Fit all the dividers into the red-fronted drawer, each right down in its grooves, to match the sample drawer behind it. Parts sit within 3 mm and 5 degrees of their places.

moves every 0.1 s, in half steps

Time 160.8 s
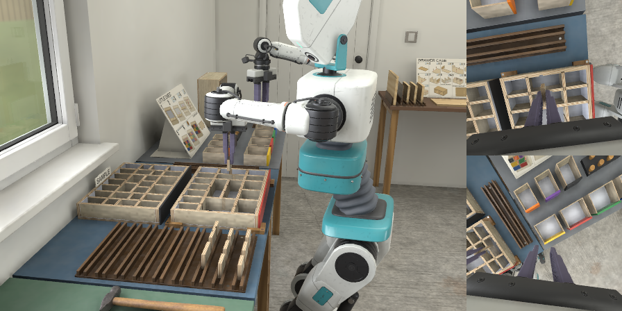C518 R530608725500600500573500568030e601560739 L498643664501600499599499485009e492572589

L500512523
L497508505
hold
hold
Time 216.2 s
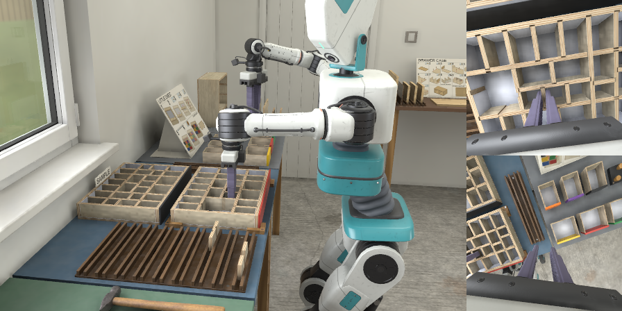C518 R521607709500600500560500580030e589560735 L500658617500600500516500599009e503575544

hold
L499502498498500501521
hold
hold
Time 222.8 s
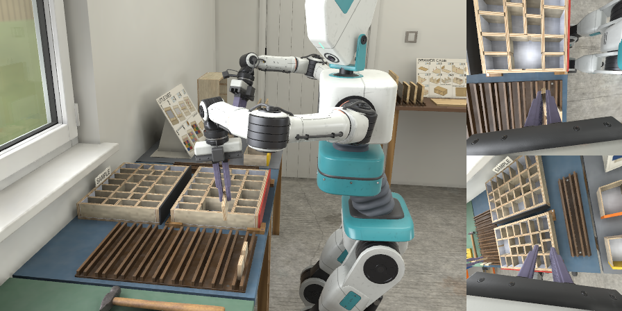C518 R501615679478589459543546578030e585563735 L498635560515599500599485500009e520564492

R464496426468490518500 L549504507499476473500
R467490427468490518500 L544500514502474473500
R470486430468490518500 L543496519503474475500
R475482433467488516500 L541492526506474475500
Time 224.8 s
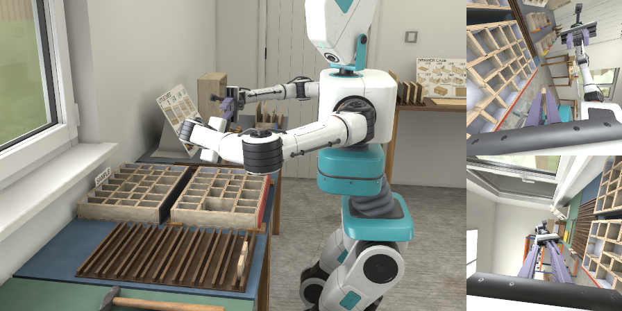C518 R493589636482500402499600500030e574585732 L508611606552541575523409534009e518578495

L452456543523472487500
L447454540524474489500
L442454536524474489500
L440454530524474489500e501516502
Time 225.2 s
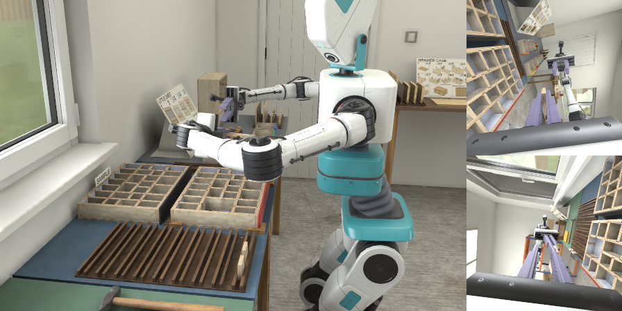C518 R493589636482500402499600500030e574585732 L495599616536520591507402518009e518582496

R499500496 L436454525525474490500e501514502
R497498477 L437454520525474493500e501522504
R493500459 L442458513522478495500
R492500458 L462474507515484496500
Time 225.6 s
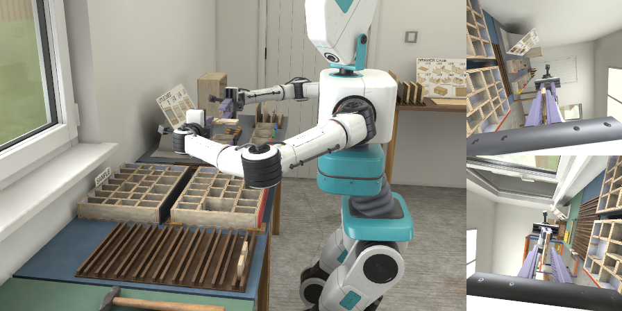C518 R492589631482500402499600500030e572586730 L483591619521504598501400504009e518586497

R492500468 L481488502
R496500482 L493496501503498500500
hold
hold
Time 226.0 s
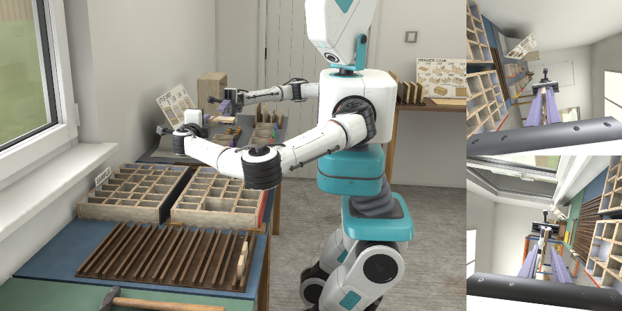C518 R491589627482500402499600500030e569587729 L480589620518500598500400500009e518587497

hold
R499500493e494492499
R496500482
R495500471
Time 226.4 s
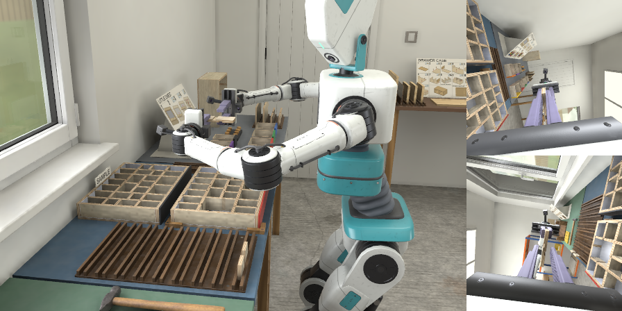C518 R490589624482500402499600500030e568586729 L480589620518500598500400500009e518588497

R493500465
R494500469
R495500478
hold
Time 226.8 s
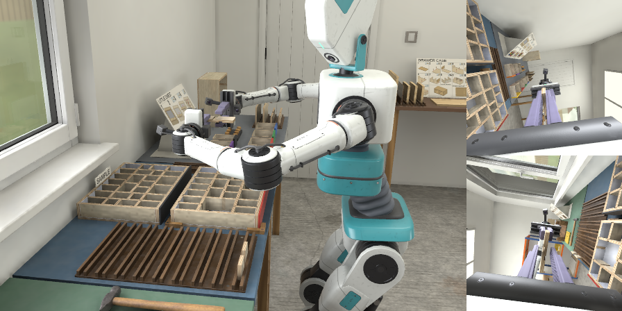C518 R489589618482500402499600500030e564587727 L480589620518500598500400500009e518587497

R499500498
hold
R500500500500500500470
R500500500
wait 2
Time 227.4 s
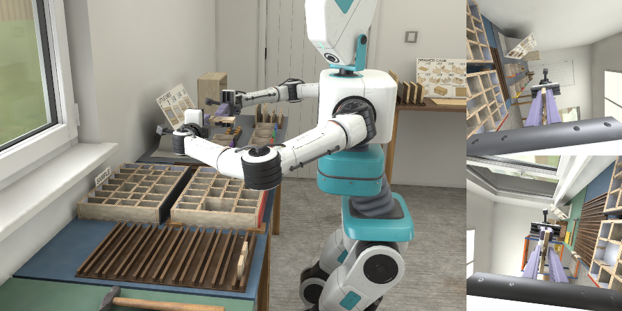C518 R489589618482500402499600500010e564587727 L480589620518500598500400500009e518587497

hold
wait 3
L500500500500500500521
hold
hold
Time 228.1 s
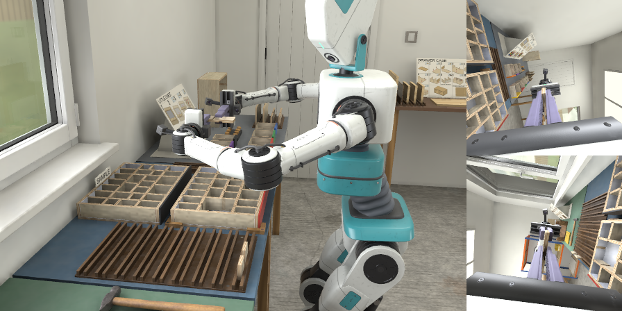C518 R489589618482500402499600500009e564587727 L480589620518500598501400500015e518588497

hold
hold
hold
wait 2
L497500477
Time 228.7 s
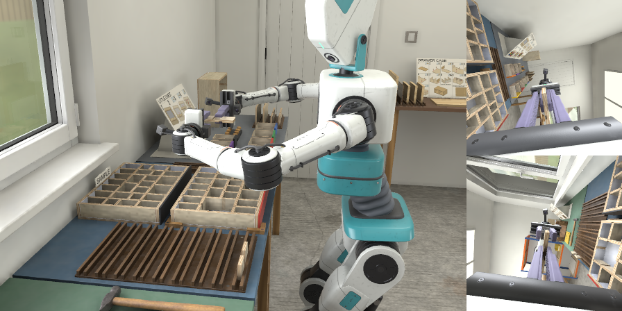C518 R489589618482500402499600500009e564587727 L480589619518500598500400500030e518588497

L490500449
L485500420
L485502404
L501512412494506499500
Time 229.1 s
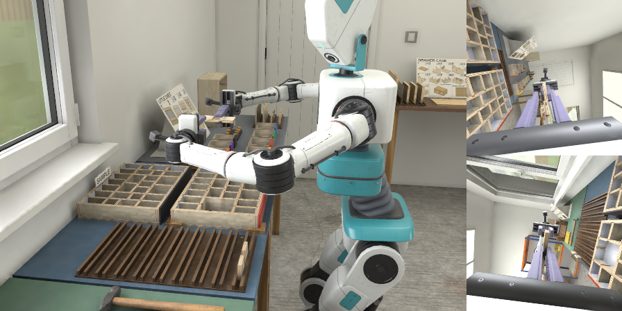C518 R489589618482500402499600500009e564587727 L478590601518501598500400501030e524587490

R500502497502500499500 L526524430488512502500
R499516486509500498500 L555540454481520505500e518480478
R495532468516500498500 L576550467475526507500e513476482
R494552451525498496500 L580556469475528510500
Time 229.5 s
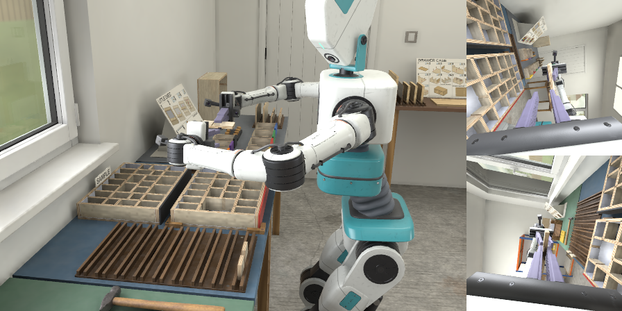C518 R489594613482509402501600509009e561585725 L491599591532517593506401516030e529583484

R493566439533498494500 L579556465475528510500
R493570439538500493500 L576554460476528511500
R495570445539502492500 L571554454474528513500
R495568453539500492500 L565552451476528514500
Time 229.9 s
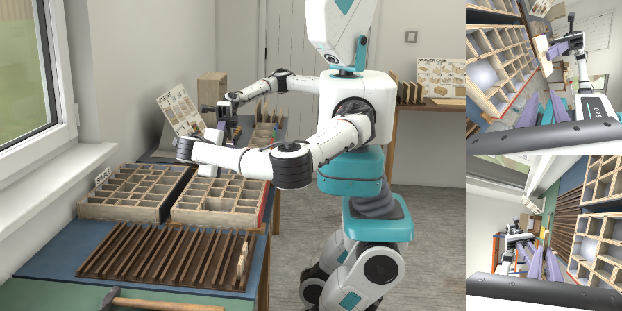C518 R488610600485537408506593536009e550575718 L507611582548537580519407531030e532580481

R495564458538500493500 L562550446477526516500
R497562464538500493500 L555550444478526515500
R499560470538500493500e455412424 L550548440480528516500
R499556476539500494500e460414414 L543546438479528519500
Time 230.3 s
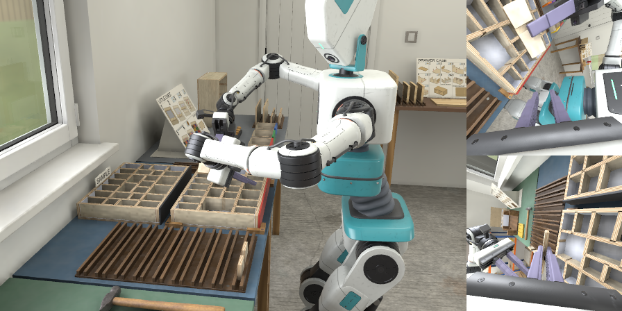C518 R487624592488562422510579561009e539558703 L519622569556555561538417540030e536579478

R499550480539500494500 L537544437479528519500
R500546484538500493500 L529542436482528519500
R501542489538500493500 L521538437483528521500
R502536493539500494500 L517536438485528522500
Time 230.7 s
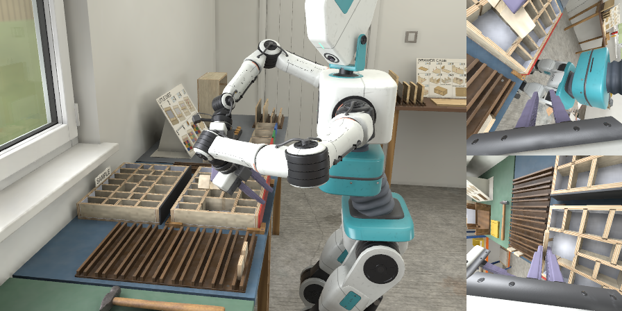C518 R487634589491582444513557581009e533544683 L526631555557571541559430540030e540577475

R502530496539500494500 L513536439485526522500
R503526498538500493500 L504534441486526524500
R503520500536500494500 L498530443486526524500
R502514503536498494500e499496424 L493526447489526524500
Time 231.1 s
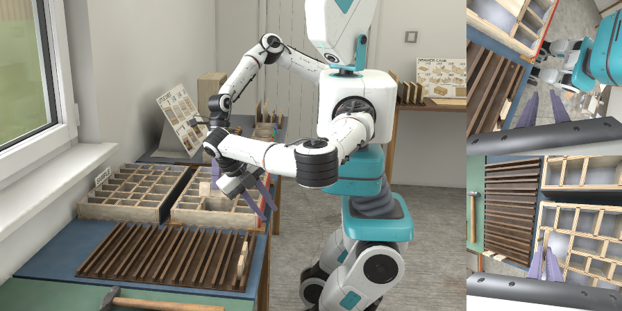C518 R488639589495595470515531594009e532538662 L526638542549585522578447533030e544576473

R505508506538498493500e493514437 L489524450490528526500
R505502506536500494500e492522442 L482522455490528526500
R503502508533500494500e493528449 L479520461492526525500
R502512506525500496500e490534465 L475516466494526525500
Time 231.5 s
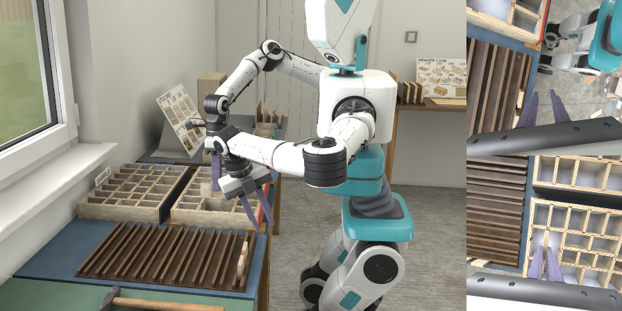C518 R489640591500600496515504599009e531542649 L523643532534594507592465519030e548575471

R501524502513500497500e489534483 L472512471496526527500
R500524500e490526497 L469508476497526528500
R500514500e494516505 L465506482498526527500
R500506500e497508505 L466504489501526527500
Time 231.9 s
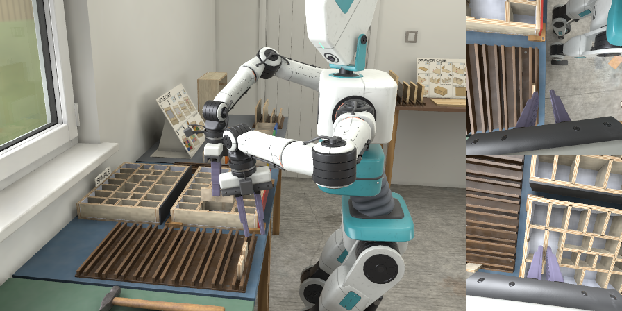C518 R489644591501600500515500599009e529548647 L515645527515599500599485499030e552575469

Re498502501 L468502495501526527500
R500500500501500502500 L473508498502522522500
L481518502501514514500
L491524502501506507500
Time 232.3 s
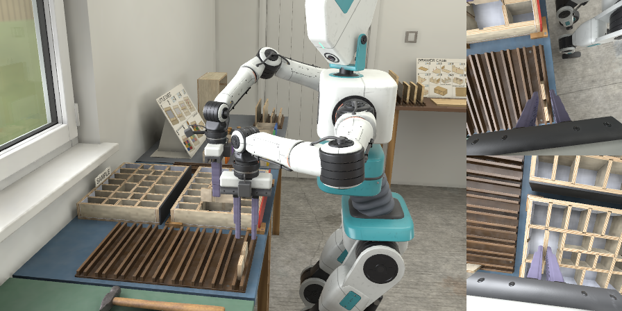C518 R489644591500600500515500599009e529548647 L510648527500600500599500485030e555574468

L497522500
L500512500
L500504500
hold
hold
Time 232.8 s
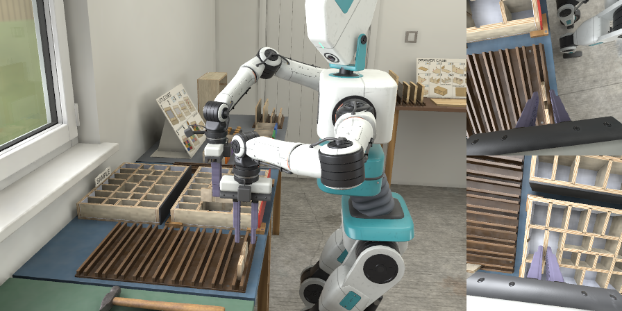C518 R489644591500600500515500599009e529548647 L510650527500600500599500485030e555575468

R500506500e497510505
R500510500e492518506
R499516498e492520503
R500520500e494518502
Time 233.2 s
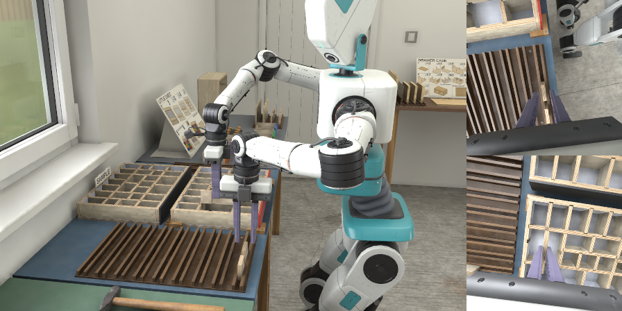C518 R488646591500600500515500599009e528551648 L510650527500600500599500485030e555575468

R502514499
hold
R500500500
hold
R500504500
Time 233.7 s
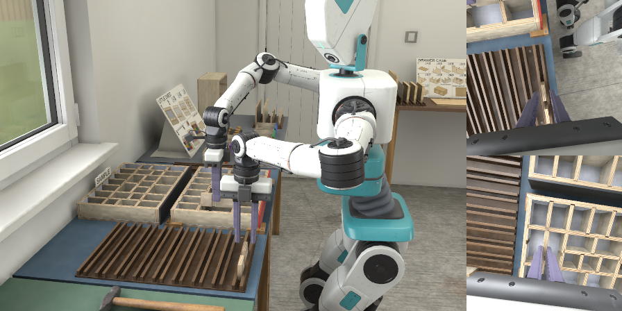C518 R489648591500600500515500599009e527552648 L510650527500600500599500485030e555575468

R500520500e494520505
R500536500e489538509
R500544500e490544510
R500542500e492542506
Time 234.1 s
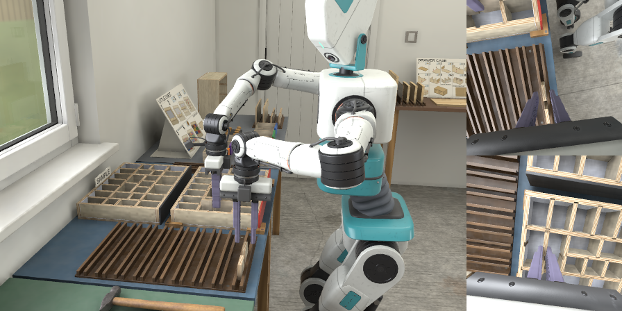C518 R489655591501600500515500599009e526559649 L510650527500600500599500485030e555575468

R500524500
hold
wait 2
R498502501500500500521
hold
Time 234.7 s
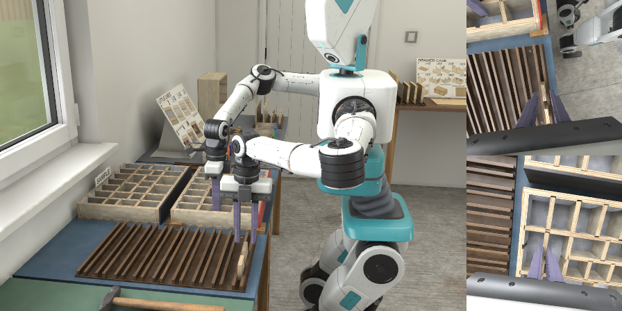C518 R489658591501600500515500599009e525562650 L510650527500600500599500485030e555575468

hold
R500502500
hold
hold
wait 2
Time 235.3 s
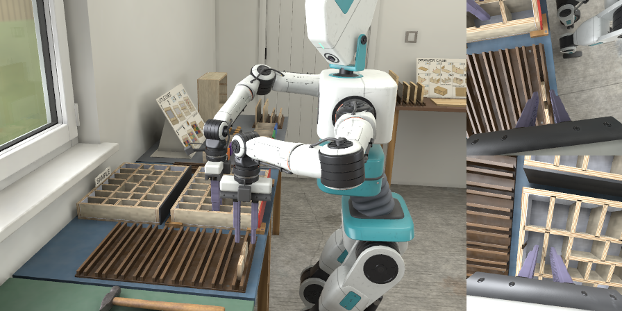C518 R489658591501600500515500599030e525562650 L510650527500600500599500485030e555575468

L500508500
L500518500
L498530501
L497536500500502500500
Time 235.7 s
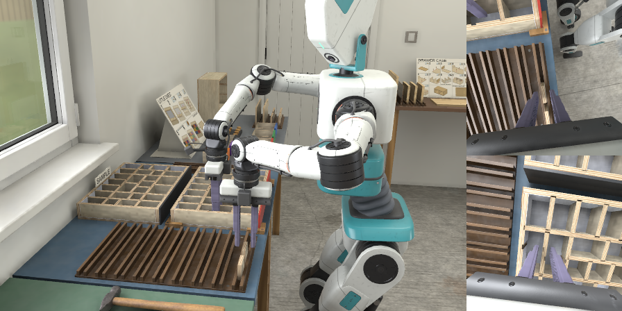C518 R489658591501600500515500599030e525562650 L510653527500600500599500485030e555575468

L497530500
L500520500
L500510500
hold
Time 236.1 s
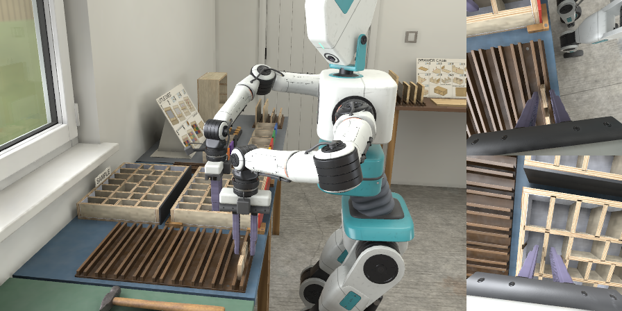C518 R489658591501600500515500599030e525562650 L510659527500600500599500484030e554576468

hold
L500500500500500500470
hold
hold
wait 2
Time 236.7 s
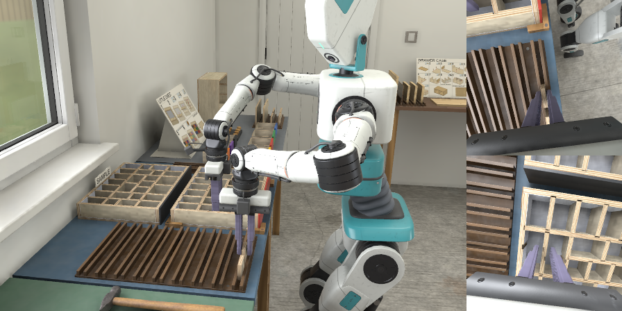C518 R489658591501600500515500599030e525562650 L510659527500600500599500484009e554576468

hold
hold
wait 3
R500482500 L500478500
R500462503 L500452500
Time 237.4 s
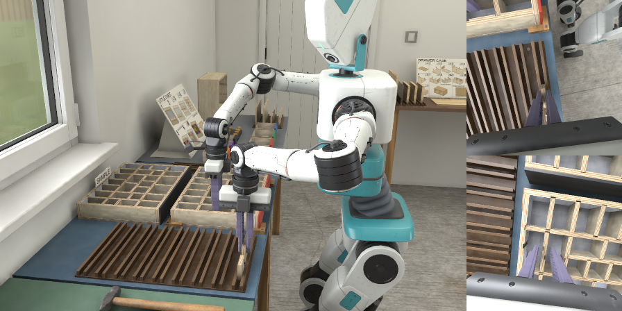C518 R489655591501600500515500599030e525561650 L510655527500600500599500484009e554576468

R505446519500502500500 L498432507
R511440537500506500500 L496424521
R518448565500510500500 L490446552e446494522
R526462587500514500500 L482476581e413498541
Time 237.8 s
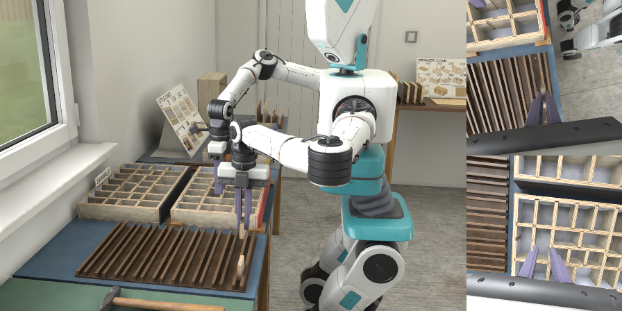C518 R492643602500600500521500598030e527551660 L508642535500600500599500484009e550574470

R527468598499516498500 L476494598e398504558
R527468598500516497500 L477500603e401508568
R529468597502514499500 L478500604e411504571
R530468599502514499500 L478500604
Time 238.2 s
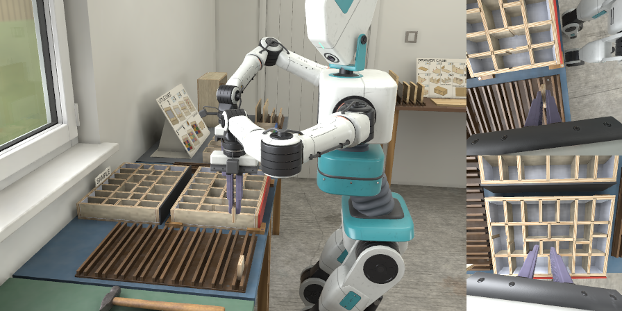C518 R497637621499600499531501595030e533542681 L503642555500600499599499484009e527575484

R530468599500516497500 L477500606
R528468600500516497500 L475500604
R527468598502516499500 L477500603
R529468597502516499500 L477500603
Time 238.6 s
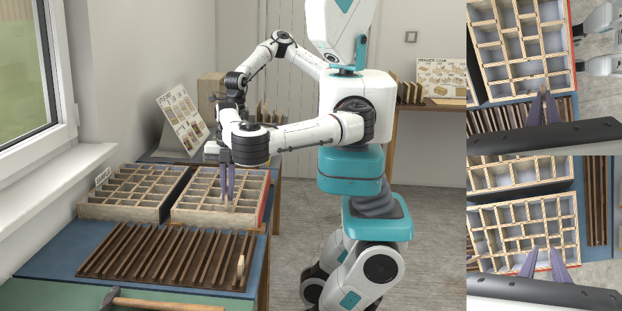C518 R503629645499600499543501590030e545537700 L497642581501600499599499484009e512576505

R530468599500514497500 L478504597
R529468597500514497500e570494562 L480510587
R529468597503516498500 L486512557
R528468596502516499500e570516559 L493512526
